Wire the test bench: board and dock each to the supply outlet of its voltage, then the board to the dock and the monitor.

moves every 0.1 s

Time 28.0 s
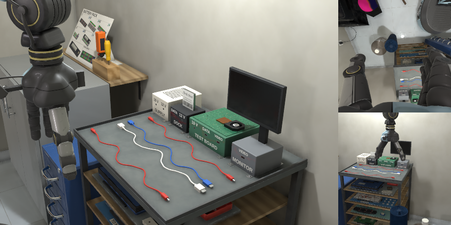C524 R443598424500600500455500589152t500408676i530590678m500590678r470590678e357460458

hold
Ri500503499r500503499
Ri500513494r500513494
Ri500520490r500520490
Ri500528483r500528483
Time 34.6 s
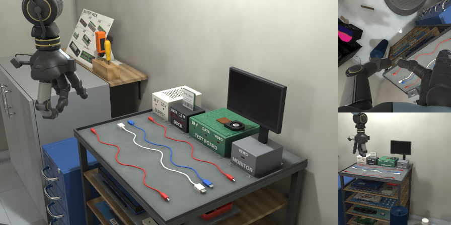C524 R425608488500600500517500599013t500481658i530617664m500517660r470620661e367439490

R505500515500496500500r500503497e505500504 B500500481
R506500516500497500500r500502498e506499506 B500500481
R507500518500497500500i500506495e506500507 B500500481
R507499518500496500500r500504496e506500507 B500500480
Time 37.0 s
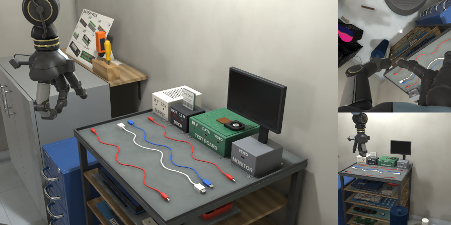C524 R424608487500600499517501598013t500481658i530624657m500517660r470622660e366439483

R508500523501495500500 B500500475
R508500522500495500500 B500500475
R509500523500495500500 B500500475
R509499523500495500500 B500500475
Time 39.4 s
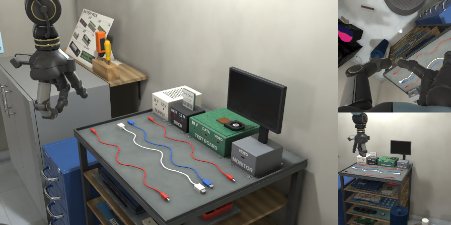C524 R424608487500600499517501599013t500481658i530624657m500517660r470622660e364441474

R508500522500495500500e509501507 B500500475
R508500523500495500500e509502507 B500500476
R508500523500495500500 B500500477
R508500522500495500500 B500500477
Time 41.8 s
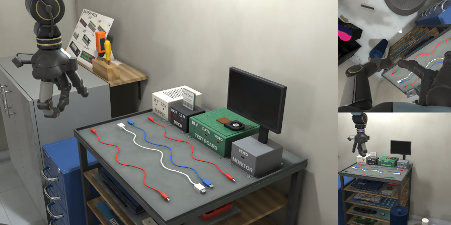C524 R425608489500600500515500599013t500481658i530624657m500517660r470622660e363444468

R505500515500497500500 B500500484
R505499515500497500500 B500500484
R505500515501496500500 B500500484
R505500514501496500500 B500500485
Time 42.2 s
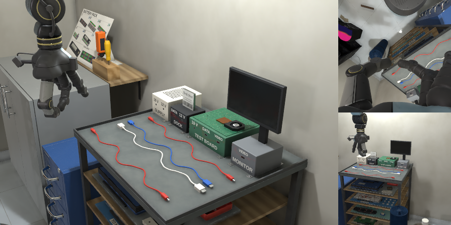C524 R425608490500600500515500599013t500481658i530624657m500517660r470622660e363444467

R505500514500497500500 B500500485
R505500515500497500500 B500500486
R505500514500497500500 B500500486
R504500512500497500500 B500500487
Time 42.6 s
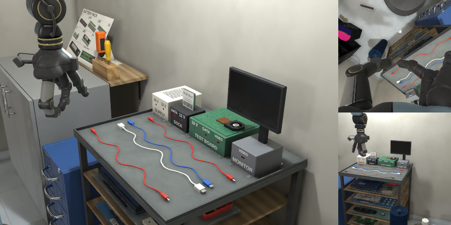C524 R425608490500600500515500599013t500481658i530624657m500517660r470622660e363445466

R504499512500497499500 B500500487
R504499512500498499500 B500500488
R504500512500498500500 B500500489
R504500511500497500500 B500500489
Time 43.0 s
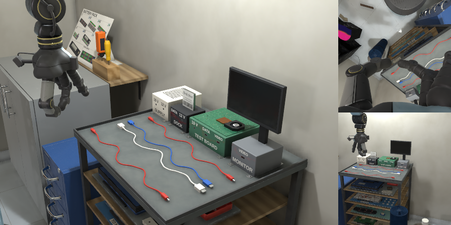C524 R425608491500600500515500599013t500481658i530624657m500517660r470622660e362445466

R503500510 B500500489
R502500509500498500500 B500500490
R503500509500498500500 B500500491
R504500510500498500500 B500500491
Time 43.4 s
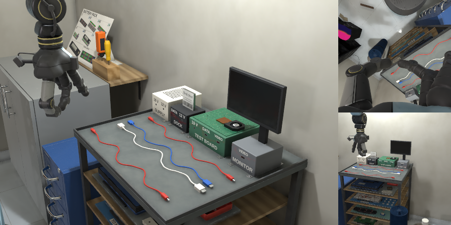C524 R426608491500600500514500599013t500481658i530624657m500517660r470622660e362445466

R503500509500498500500 B500500492
R502500508501498500500 B500500492
R502500507501498500500 B500500493
R502500507 B500500493
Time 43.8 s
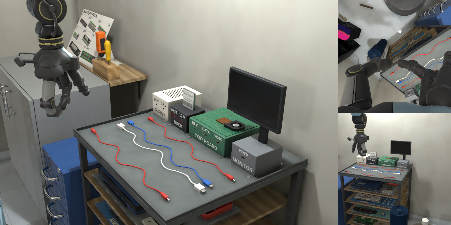C524 R426608491500600500514500599013t500481658i530624657m500517660r470622660e362446465

R502499508500499500500 B500500494
R502499506500498500500 B500500494
R502500505 B500500495
R502500505500499500500 B500500496
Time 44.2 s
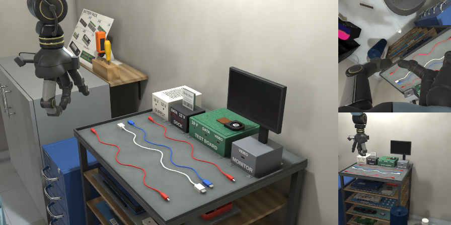C524 R426608492500600500513500599013t500481658i530624657m500517660r470622660e362446465

R502500505 B500500496
R501500505500499500500 B500500497
R500500503 B500500497
R500499503500499500500
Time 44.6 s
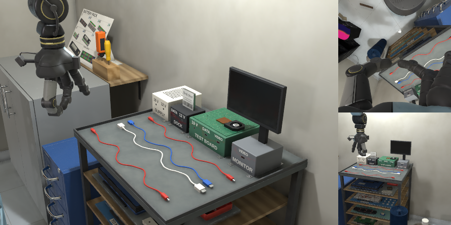C524 R426608493500600500513500599013t500481658i530624657m500517660r470622660e363446465

R501499502 B500500499
R501500502
R500500502
hold
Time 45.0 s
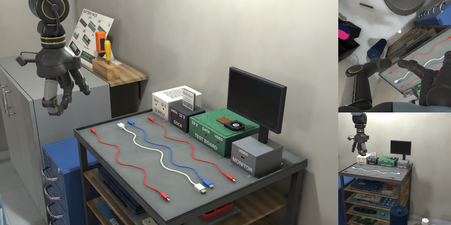C524 R426608493500600500513500599013t500481658i530624657m500517660r470622660e363446465

R500500501500499500500
hold
hold
hold
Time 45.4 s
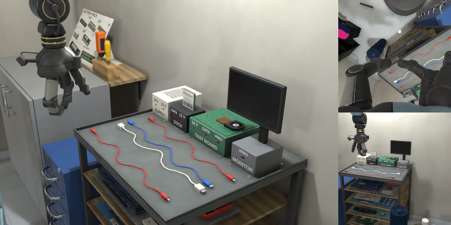C524 R427608494500600500512500599013t500481658i530624657m500517660r470622660e363446465

B501500501
B504500506
B511500516
B519500528
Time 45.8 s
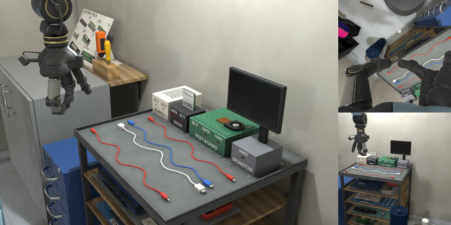C524 R429608495500600500509500600013t500481658i530624657m500517660r470622660e365446465

R501500500 B527501539
B533501548
R500500501 B539502555
B543502562
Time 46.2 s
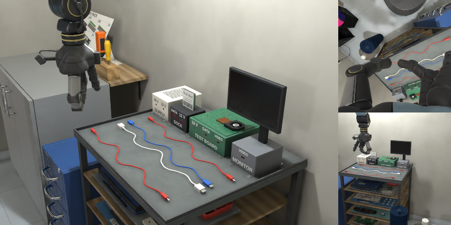C524 R439608501500600500493500600013t500481658i530624657m500517660r470622660e380446462

B547503568
R501500501 B550503571
B551504573
B551504573
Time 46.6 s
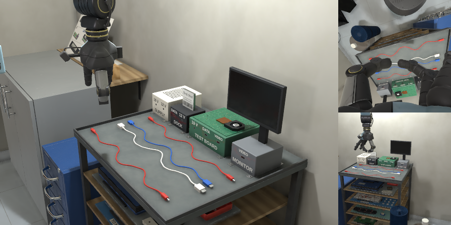C524 R452608513500600500472500596013t500481658i530624657m500517660r470622660e402447462

B551504571
B549503567
B545503563
R499500500 B540503558
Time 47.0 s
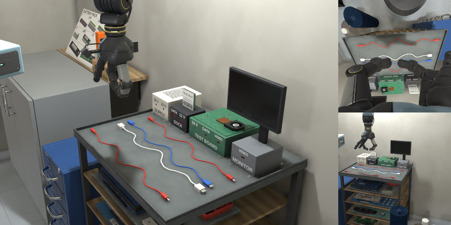C524 R461608524500600500455500589013t500481658i530624657m500517660r470622660e424447466

B535502551
B529502540
R500500498 B523501531
B515501520
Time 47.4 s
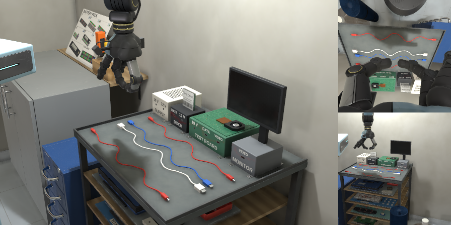C524 R467608534500600500443500582013t500481658i530624657m500517660r470622660e437447471

B507501510
R499499499
hold
hold
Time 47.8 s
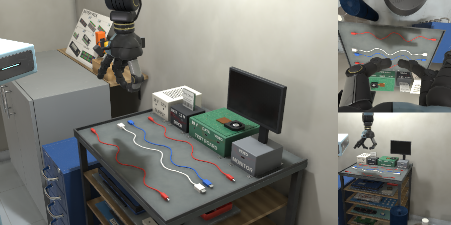C524 R467608534500600500443500582013t500481658i530624657m500517660r470622660e439446471

hold
R505504496501504499500t500497500m500502500 B500500500
R511510491501508499500m500503500
R521518483502515498500
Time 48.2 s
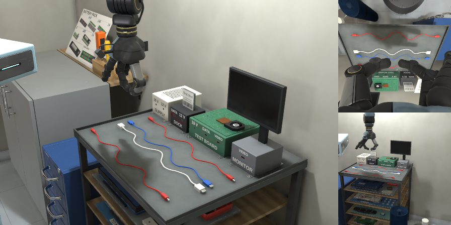C524 R470611532501600501450500586018t500478658i530624657m500519660r470622660e439447471

R530526477503521497500
R534530473504525496500
R536532471503527495500
R537532471502527494500
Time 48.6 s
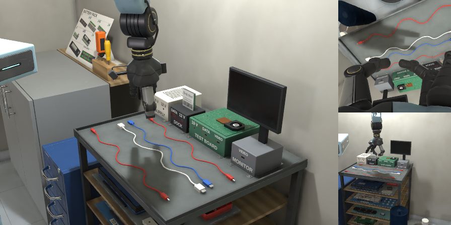C524 R485625520507600504486497599019t500478658i530624657m500520660r470622660e445453473

R538532472502527493500
R537532471502527493500
R538532471501528493500
R538532471500528493500
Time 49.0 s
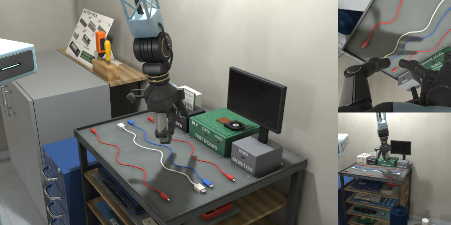C524 R502639508517599501527494596019t500478658i530624657m500520660r470622660e452461486

R538532473499527493500
R536530474498526494500
R533527476498524494500
R525521481498518495500
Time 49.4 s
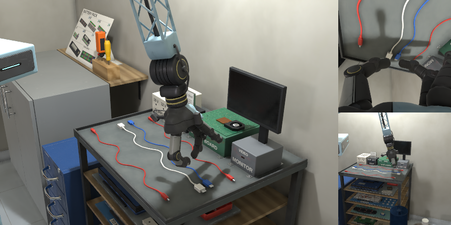C524 R516652496523597492559493580019t500478658i530624657m500520660r470622660e458475501

R516513489499511496500
R508506495499505498500
hold
hold
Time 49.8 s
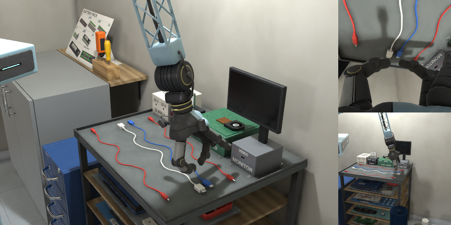C524 R519654494524596489565492576019t500478658i530624657m500520660r470622660e460479505

hold
R499506499502500502500
R499512498505500505500
R500516495506500507500e518511445
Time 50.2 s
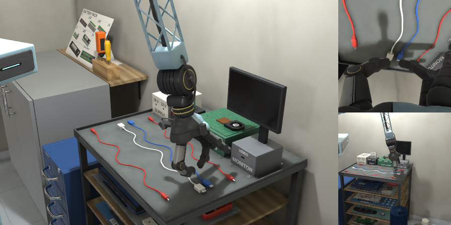C524 R519658494520598493565492576019t500478658i530624657m500520660r470622660e463481497

R499517496507499507500e517515443
R499517498507499507500e516520441
R500518497507499508500e514523442
R500518496507500507500e511523453
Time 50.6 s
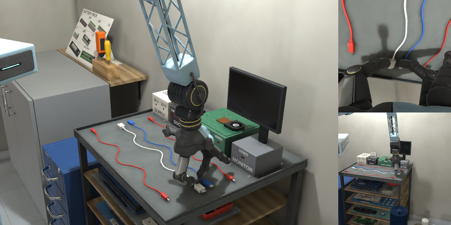C524 R518666493509600502565493576019t500478658i530624657m500520660r470622660e470489475

R499517498505500504500e508521468
R499513500503500502500e505515483
R499513500e504512493
R500512501t500496505e504510498
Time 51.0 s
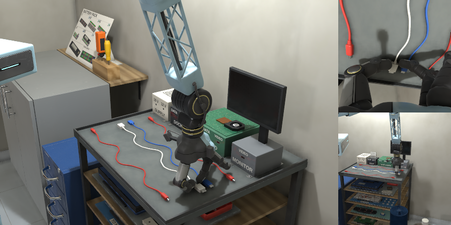C524 R518668493506600505565492575015t500482652i530624657m500520660r470622660e472494467

Rt500494508e503508499
Rt500493509
Rt500492510
Rt500491511
R501509503t500496508m500497500r500503497
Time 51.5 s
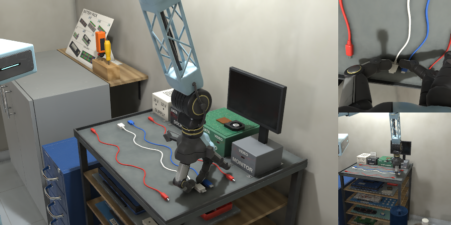C524 R518668493506600505565492575015t500482652i530624657m500520660r470622660e472494467

R500510506t500498506m500495500
R499510507t500499506
Rm500495500
Rm500495500
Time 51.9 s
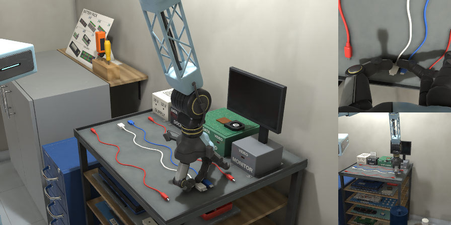C524 R518669494506600505565492575009t500484651i530624657m500516660r470621661e472494468

Rt500497507m500495500
Rm500500499
Rt500498507
hold
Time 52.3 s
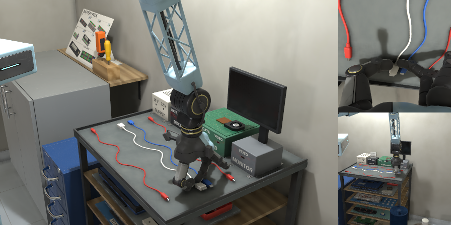C524 R518669494506600505565492575008t500484651i530624657m500515661r470621661e472494468

hold
R501507502
R500506501
R497504499500501501500t500498507
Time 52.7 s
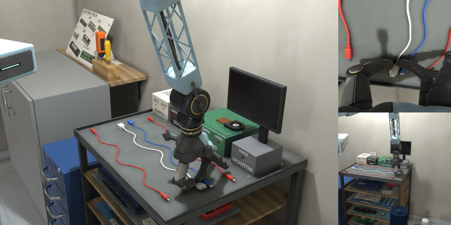C524 R517669494506600506565492575008t500485653i530624657m500516660r470621661e472494468

R491501495500505501500t500499505
R483497490500511500500t500504501m500501501
R476498487500516500500t500505501
R476500487500516500500t500504500
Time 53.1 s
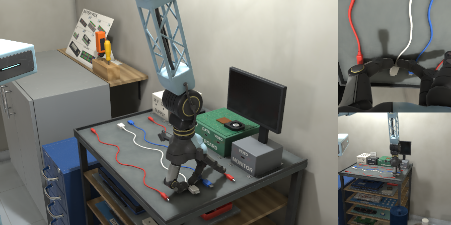C524 R512669492506600505574492567007t500485658i530624657m500516660r470621661e470491471

R479502489500513500500t500504500
R485503491500509500500t500504500
R492504494
R496504498t500503500
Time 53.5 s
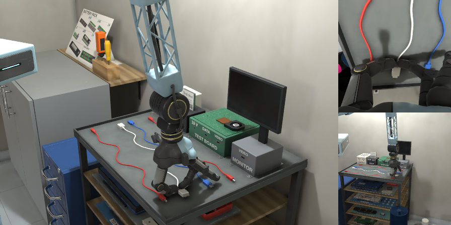C524 R504670487507600504584492553002t500491657i530624657m500517660r470621661e470489474

Rt500502501
Rt500502501
Rt500502501m500500501
Rt500500499i500499501m500495498r500503497
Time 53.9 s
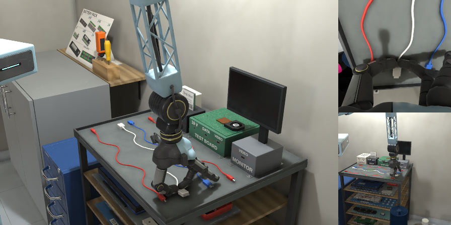C524 R504670487507600504584492553001t500494657i530624657m500518660r470621661e470489474

Rt500498499
Rt500493500m500497499
R500501500500500500500t500489502i500501500m500501501r500503497
R500501500t500488503m500503502
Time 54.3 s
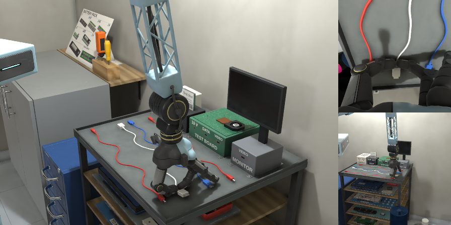C524 R504670487507600504584492553001t500490655i530624657m500515658r470619662e470489474

Rt500488503r500503497
Rt500489503r500503497
Rt500490503i500501499r500503497
Rr500503497
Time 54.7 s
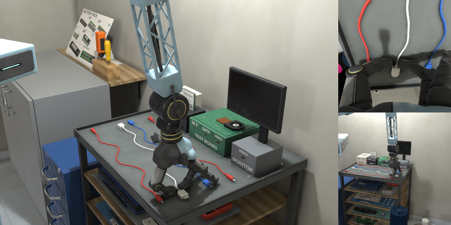C524 R504670487507600504584492553011t500483656i530623658m500517660r470617664e470489474

R499501500t500493504r500504496
R499498500
R501491499500498500500t500494504r500506495
R505482499500496501500t500496503
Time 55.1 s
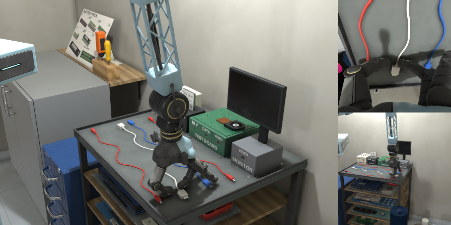C524 R504668487507600504584492554018t500476659i530623658m500517660r470616665e469487474

R513475498499490502500t500502500
R523472496497482503500t500505499r500505496
R532475494496475504500t500505498r500505496
R538482493495470505500r500505496
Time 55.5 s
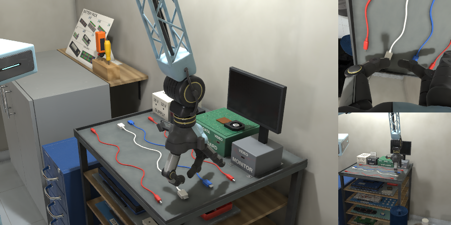C524 R511658486503600502572497570016t500478659i530623658m500517660r470619662e467483464

R541490492494468504500t500502499r500504496
R541497493493467503500r500503497
R541499493492467502500
R541500494492468502500
